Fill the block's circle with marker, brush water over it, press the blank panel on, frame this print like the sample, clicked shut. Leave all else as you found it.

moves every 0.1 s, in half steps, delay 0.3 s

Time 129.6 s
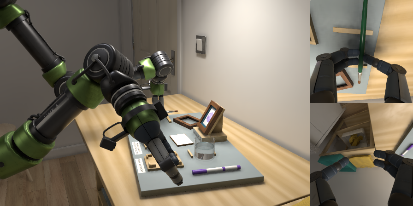C518 R506573370549587494487514598054t500464634i512535635m488535635e405576384 L499604541495600499484500599006t500512629i512488631m488488631e422564503

hold
hold
hold
Rt500492510i500509511m500509511 L502492486506508504500i500504498m500504498
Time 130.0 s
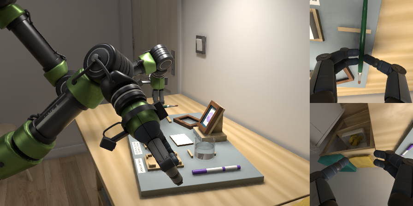C518 R506573370549587494487514598054t500464634i512535635m488535635e405576384 L500599541495600499484500599006t500512629i512488631m488488631e423564504

Rt500486511i500516512m500516512 L508484468512516508500t500496498
Rt500483510i500514509m500514509 L516476447520526511500
Ri500511503m500511503 L519472435524532514500
L522470427527536516500
Rt500498500 L521468425528538518500
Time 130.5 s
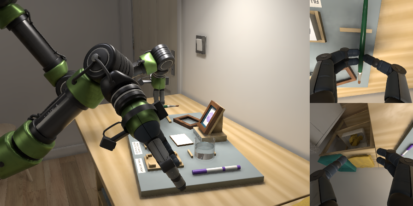C518 R506573370549587494487514598076t500454643i512546645m488547645e405576384 L500597539493600503489496599006t500512629i512488631m488488631e424564503

Rm500501500 L521468425528540518500
L522468427528540518500
L522470427527540516500
L521470425527538516500
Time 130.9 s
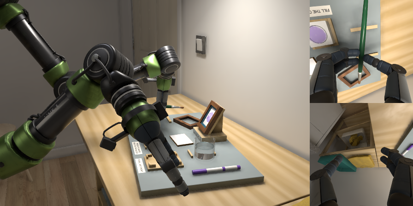C518 R506573370549587494487514598092t500445646i512554646m488554646e405576384 L504593528486597520510481598006t500512629i512488631m488488631e426563496

L521470425527538516500
L521468425530538517500
L522468427530540517500
L519470426528540518500
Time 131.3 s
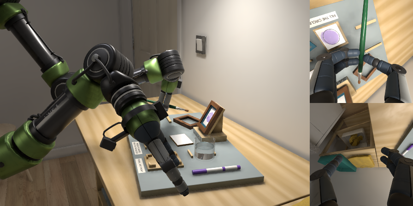C518 R506573370549587494487514598092t500445645i512554646m488554646e405576384 L508588516483591538533469589006t500512629i512488631m488488631e427562488

L519470426528540518500
L517470426527538516500
L518470428527538516500
L520470427527538516500
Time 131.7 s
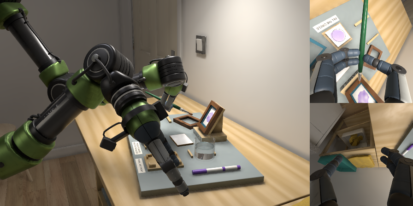C518 R506573370549587494487514598092t500445645i512554646m488554646e405576384 L511583504485582556555460573006t500512629i512488631m488488631e427561481

L520470427528540518500
L520470427528540518500
L518470428530540517500
L518472428527540516500
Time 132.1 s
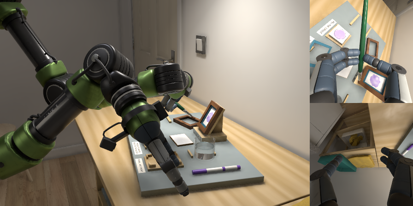C518 R506573370549587494487514598092t500445645i512554646m488554646e405576384 L515578493491571570573457553006t500512629i512488631m488488631e427560474

L516476429527538516500
L516484434527536516500
L511506451521528513500
L506526469512518508500
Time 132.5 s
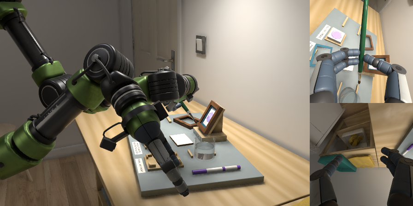C518 R506573370549587494487514598092t500445645i512554646m488554646e405576384 L519573481502558582587458528006t500512629i512488631m488488631e426560469

L501530487
hold
L498506501500502500500
hold
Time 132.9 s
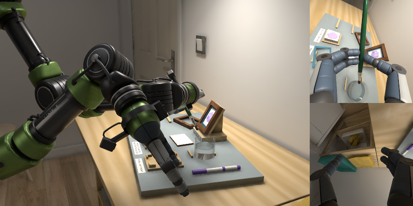C518 R506573369549587494487514598092t500445645i512554646m488554646e405576384 L521574473511549587592462510006t500512629i512488631m488488631e424560466

hold
hold
hold
hold
